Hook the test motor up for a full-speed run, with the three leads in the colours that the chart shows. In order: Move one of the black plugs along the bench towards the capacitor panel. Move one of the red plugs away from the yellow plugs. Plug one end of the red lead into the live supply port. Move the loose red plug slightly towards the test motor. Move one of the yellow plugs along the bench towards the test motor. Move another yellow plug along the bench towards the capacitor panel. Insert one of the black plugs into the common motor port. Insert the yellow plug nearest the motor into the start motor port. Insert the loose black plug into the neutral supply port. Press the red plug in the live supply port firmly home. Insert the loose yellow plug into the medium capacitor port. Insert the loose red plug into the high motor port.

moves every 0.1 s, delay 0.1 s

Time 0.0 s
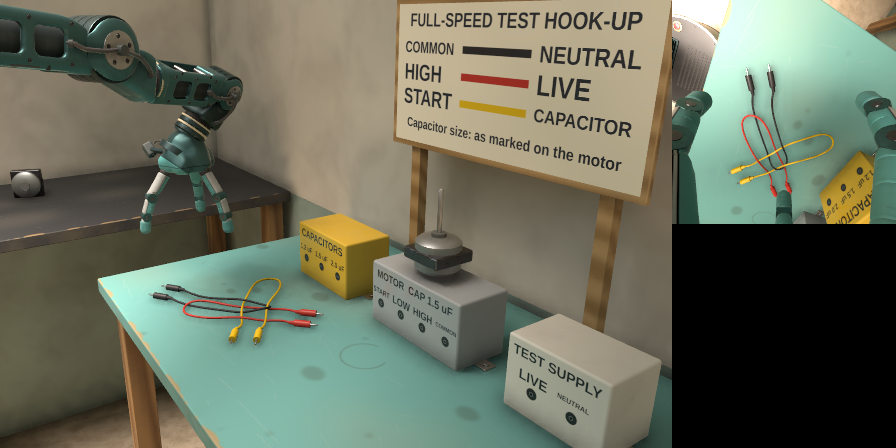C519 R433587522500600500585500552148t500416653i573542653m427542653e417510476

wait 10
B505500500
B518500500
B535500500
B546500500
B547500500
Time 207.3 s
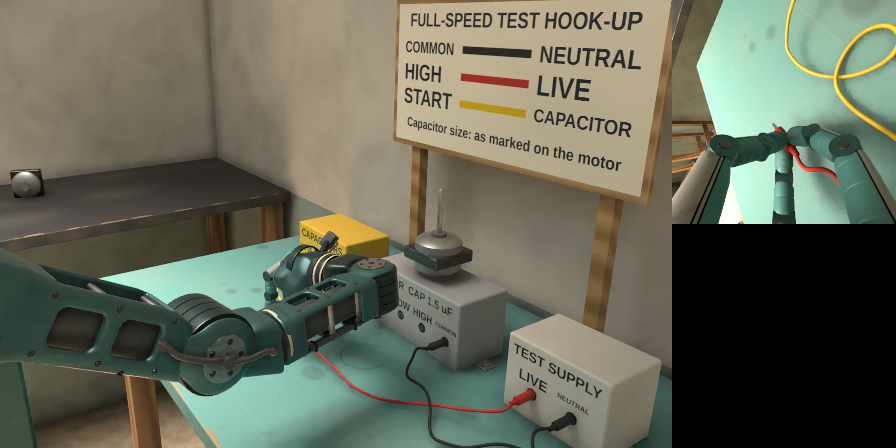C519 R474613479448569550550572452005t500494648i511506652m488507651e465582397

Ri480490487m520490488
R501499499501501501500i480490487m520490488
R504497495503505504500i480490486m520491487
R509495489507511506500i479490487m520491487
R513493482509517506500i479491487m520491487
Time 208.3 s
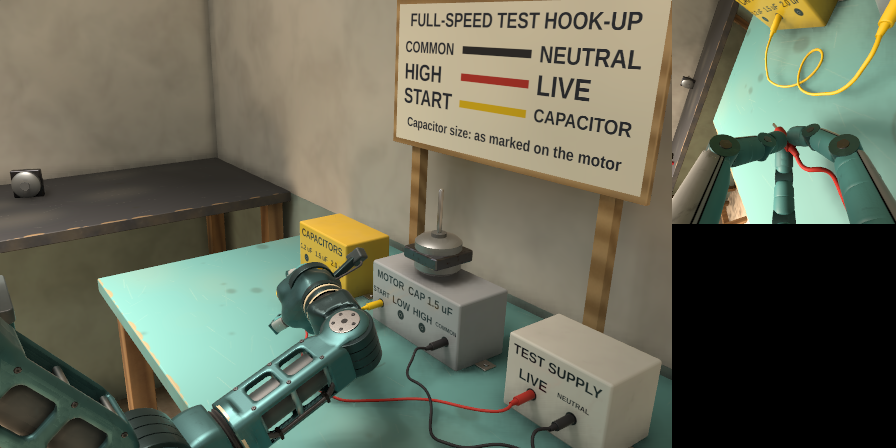C519 R484607468473551581521586453005t500494648i511506652m488507651e453606377

R515493484510528499500i479491487m521491487
R516494485510528499500i479491486m521492487
R516496487509528499500t500503498i479491486m521492487
R517497488508529499500i479492486m521492487
R518499489507530499500i479492486m521492487
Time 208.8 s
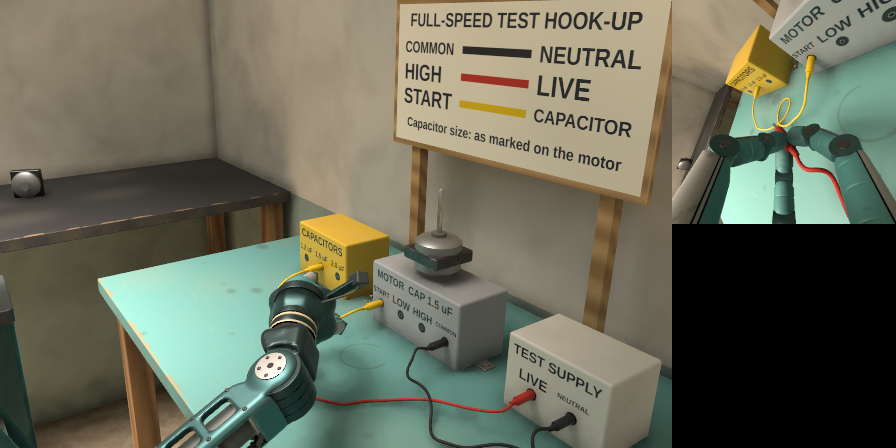C519 R494603461518536591500593463005t500494648i511506652m488507651e434617364

R520500489506530499500i479492486m521492487
R520502490504528500500i479492487m521492487
R519504492502525501500i479492487m521492487
R518505495501522503500i479492487m521493487
R517505497500519504500i479492487m521493487
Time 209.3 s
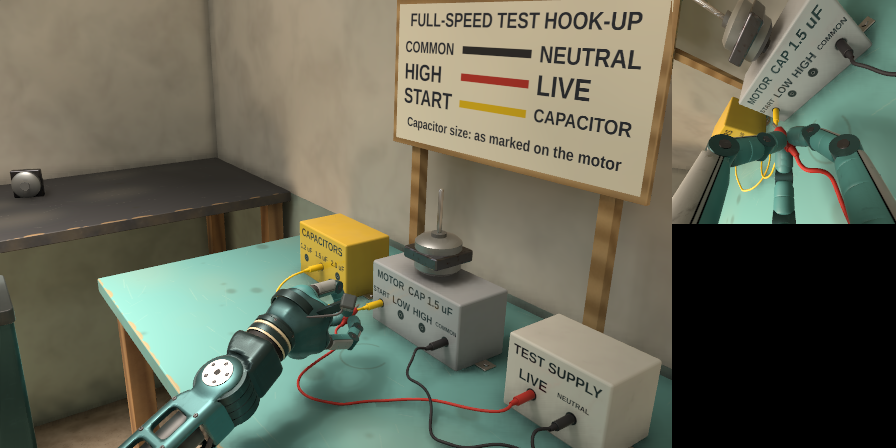C519 R505604455559530575484595474005t500494648i511506651m488507651e424620361

R519507501498520507500i478492487m521493487
R522510505495521510500i479493487m521493487
R525512509493518513500t500503499i478493487m521493487
R527511511492513513500i478492487m521493487
R524509509493508511500i478493486m521493487
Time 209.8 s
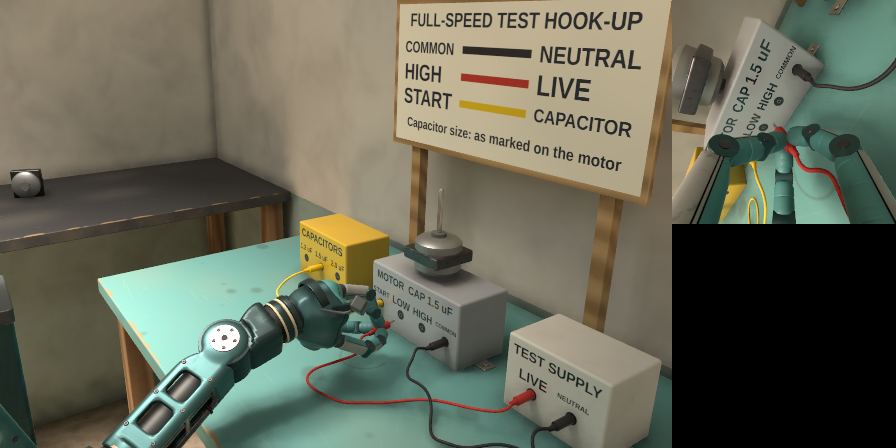C519 R517609457574546549461589476005t500494648i511506651m488507651e429617371

R520508506494503507500i478493487m521493487
R512505502496501504500i478492486m522493487
Ri478493486m522493487
R500499499500500500500t500502499i478493486m522493487
Ri478493487m522493487
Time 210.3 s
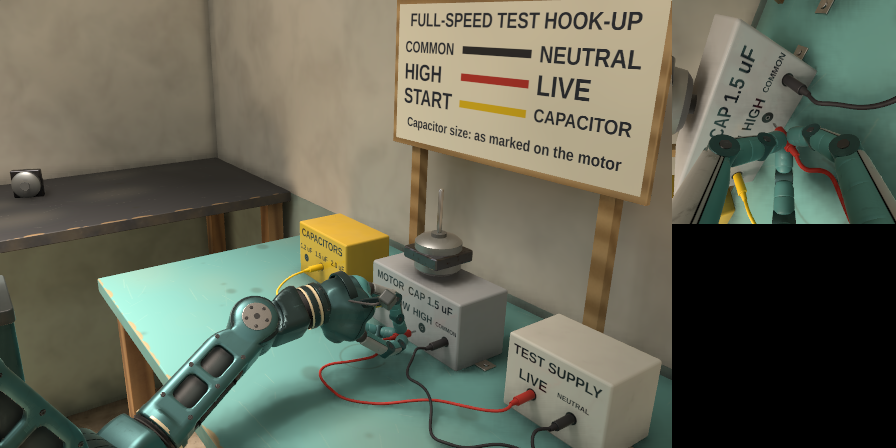C519 R523612459571556542452583472005t500494649i511506651m488507651e435612379

R500499500i478493487m522493487
R503499502501500498500i478493487m522493487
R506499504501499497500i478493487m522493487
R507500504501499498500i478493486m522493486
R506500504i478493486m522493486
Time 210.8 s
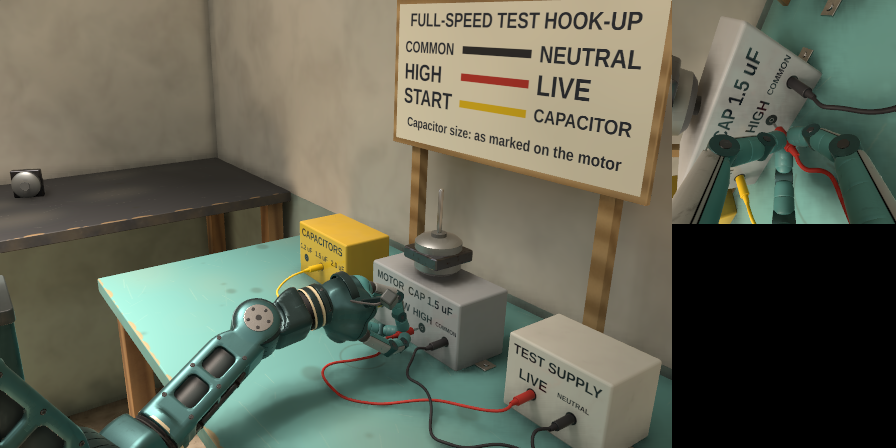C519 R525612460573554543454584472005t500494649i511506651m488507651e436612379

R506500504i478493486m522493486
R506499504i478493486m522493486
R505499503i478493486m522493486
R505499503i478493487m522493487
Rt500501500i478494487m522493487
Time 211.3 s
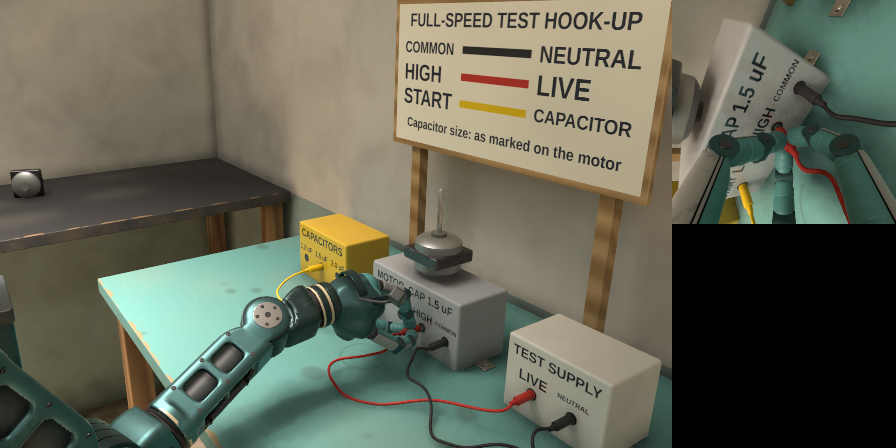C519 R527612462573553543454585473005t500494648i511506651m488507651e438611381

Ri478494487m522493487
Ri478494487m522494487
Ri478494487m522494487
R502500502t500504498i473490482m527491482
R504500503t500514491i464484469m536485469
R505499503t500515490i463483467m537484467
R506499504i462483467m537484467
R507499505t500513492i462483467m537484468
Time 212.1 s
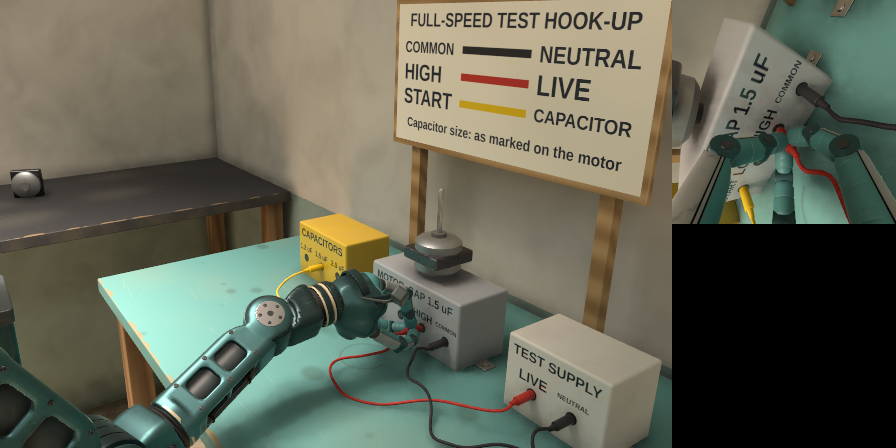C519 R528612462572554543454584473003t500496647i510506651m489506650e439610382

R508499505t500512493i462483467m537484469
R508500504t500505497i464485469m536485470
R507500504i464485469m536485470
R507500504i464486469m536485469
Ri464486469m537485469
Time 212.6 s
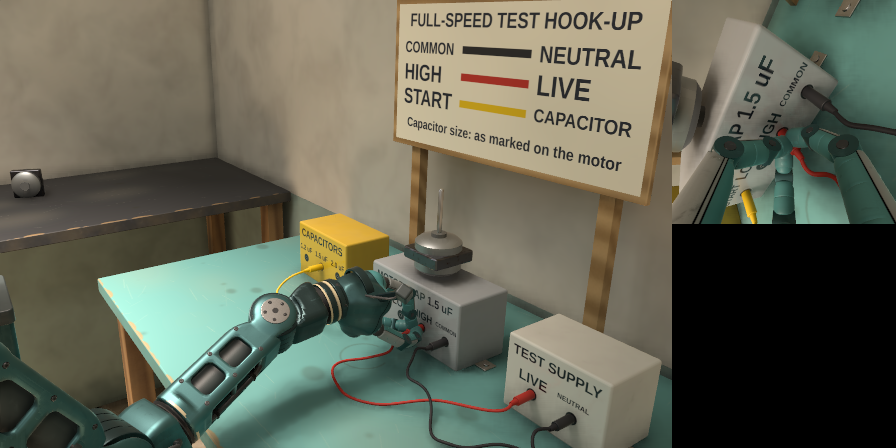C519 R529612463572554543454584472000t500500645i509505650m490506650e440609383

Rt500512490i468481471m532482473
hold
hold
R503500501t500506496i482489488m518490489
R500499499t500500501i499500500m501500500
Rt500498501i501500500m499500500
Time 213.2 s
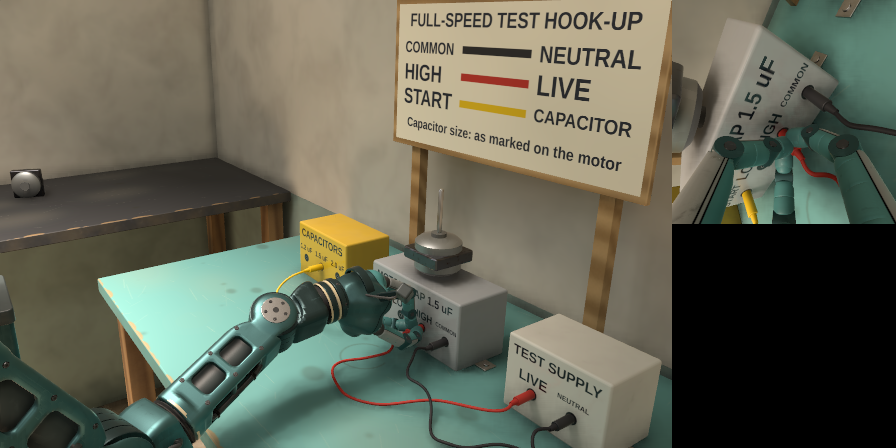C519 R530611463572554544454584472000t500501644i510505650m489506650e440609383

Rt500498500i501501500m499501500
R499501499t500497500i501501499m499501499
R499500499t500496501i502501500m498501500
R498496498t500488504i505503500m494503500
R496491497t500486506i507504501m492504502
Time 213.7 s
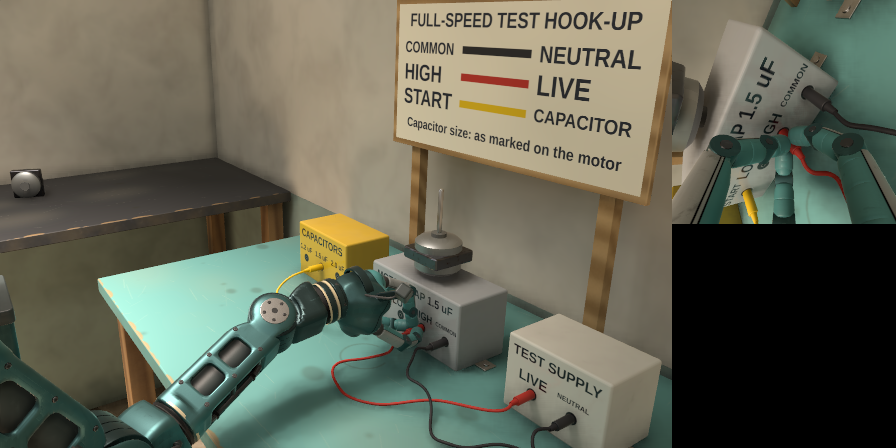C519 R529611463572553544454585473005t500497645i512507651m486508650e440610382

R493484496t500486506i505503502m494503502
R489478493t500489504i504502501
R482474489t500487502i507504501m494504501
R475473484t500485501i511506500m490506500
R472472482m492505500
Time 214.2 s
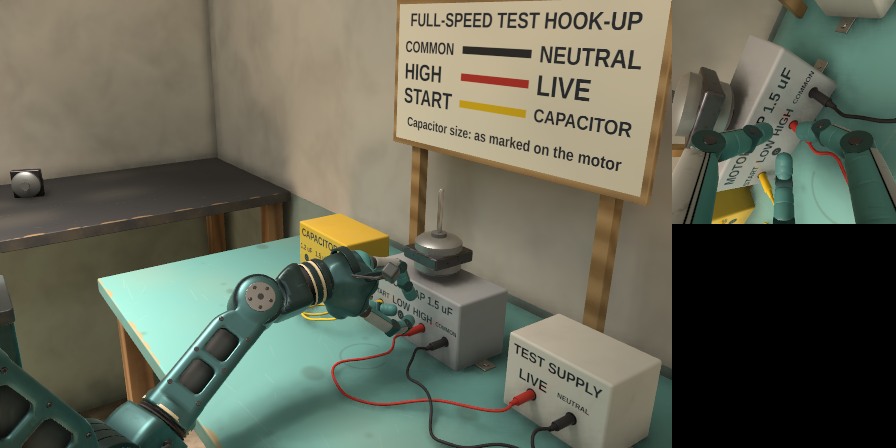C519 R523601459572553544454585473033t500476652i521512652m478513652e437611381

R471471481
R471472482
R474474483t500499500
R484483489
R494494496
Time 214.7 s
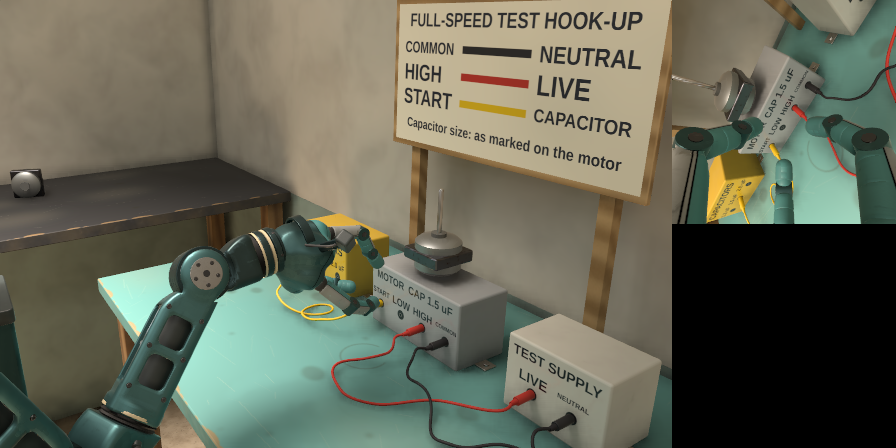C519 R509587450573553544454585473050t500467652i529517652m471517652e432614378

hold
hold
hold
hold
hold
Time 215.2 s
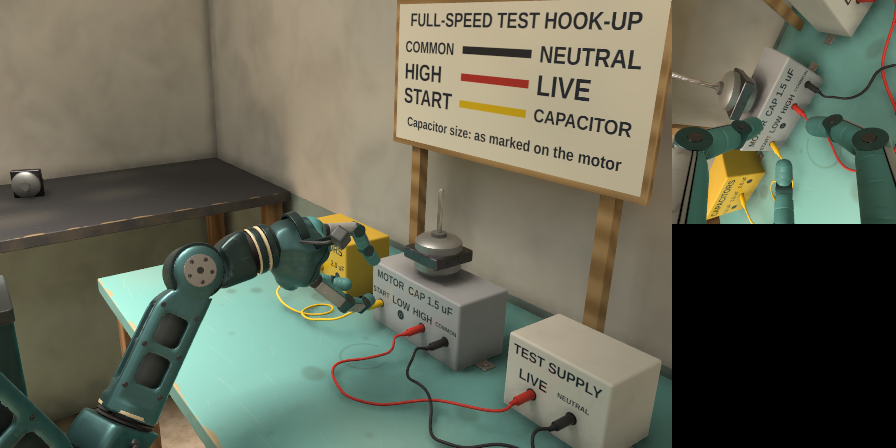C519 R509587449572553544454585473050t500467652i529517652m471517652e431614377

hold
hold
hold
hold
hold
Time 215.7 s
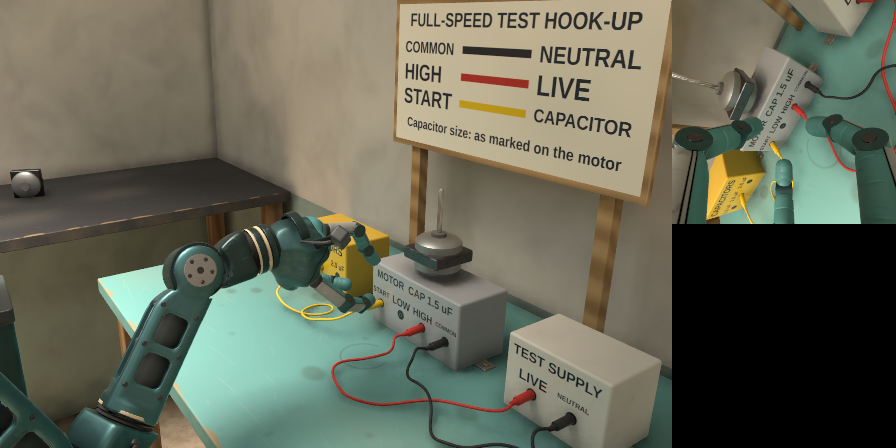C519 R509587449573553544454585473050t500467652i529517652m471517652e432614378

done
